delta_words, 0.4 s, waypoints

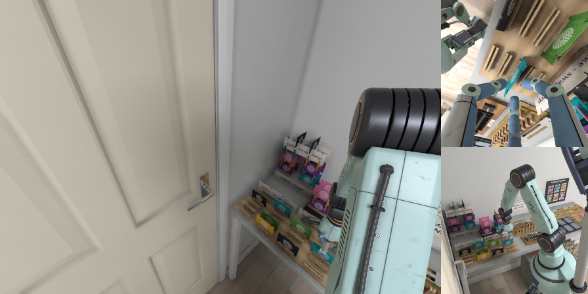R 388 658 349, 10 99 -4, 75 -4 66, 30, tips 0 -23 146, 20 12 147, -20 12 146. Base. Camera 744, 0 55 84, 100 0 0

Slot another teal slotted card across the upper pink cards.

R right 2 down 18 away 1 tipaway 0 close 12t500506500i493496500m505497500 B500500500
